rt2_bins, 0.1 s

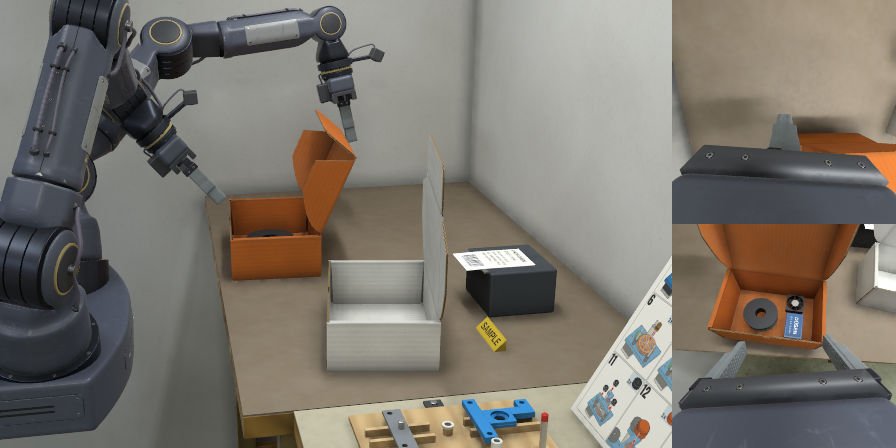R 324 202 991, 64 0 -77, 12 -99 10, 110. L 616 393 1032, 19 -15 -97, -10 -99 14, 0. Base. Camera 249 -1378 1459, 18 93 -32, 98 -19 0

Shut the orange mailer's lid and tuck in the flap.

0 128 126 120 139 128 137 93 129 106 129 124 129 128 254 128 128 128
